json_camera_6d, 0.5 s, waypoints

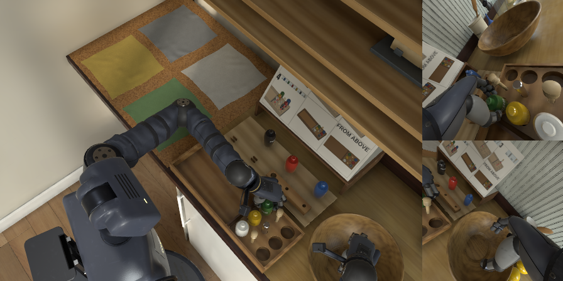R 370 314 1123, 0 50 87, 56 -72 42, 69, tips 15 5 124, 24 89 125, 6 89 126, -10 40 66, -21 39 59. L 181 208 1329, 0 50 86, -100 -3 2, 35, tips 15 -21 124, 24 -71 125, 6 -72 125, -10 -43 56, -22 -42 51. Base. Camera 1332, 0 -50 -87
{"right": {"position": [0.370, 0.314, 1.123], "rotation": [-0.830, -0.484, 0.278, 0.558, -0.718, 0.416], "gripper": 0.069, "thumb": [0.015, 0.005, 0.124], "index": [0.024, 0.089, 0.125], "middle": [0.006, 0.089, 0.126], "ring": [-0.010, 0.040, 0.066], "little": [-0.021, 0.039, 0.059]}, "left": {"position": [0.181, 0.208, 1.329], "rotation": [-0.039, 0.863, -0.504, -0.999, -0.035, 0.018], "gripper": 0.035, "thumb": [0.015, -0.021, 0.124], "index": [0.024, -0.071, 0.125], "middle": [0.006, -0.072, 0.125], "ring": [-0.010, -0.043, 0.056], "little": [-0.022, -0.042, 0.051]}, "base": [0.000, 0.000, 0.000]}

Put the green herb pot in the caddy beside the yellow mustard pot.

{"right": {"position": [0.370, 0.314, 1.123], "rotation": [-0.830, -0.483, 0.278, 0.558, -0.718, 0.416], "gripper": 0.070, "thumb": [0.015, 0.005, 0.124], "index": [0.024, 0.088, 0.125], "middle": [0.006, 0.089, 0.126], "ring": [-0.010, 0.040, 0.065], "little": [-0.021, 0.039, 0.059]}, "left": {"position": [0.181, 0.212, 1.336], "rotation": [-0.038, 0.863, -0.503, -0.999, -0.034, 0.018], "gripper": 0.021, "thumb": [0.015, -0.020, 0.124], "index": [0.023, -0.070, 0.125], "middle": [0.006, -0.071, 0.125], "ring": [-0.011, -0.043, 0.056], "little": [-0.022, -0.042, 0.051]}, "base": [0.000, 0.000, 0.000]}
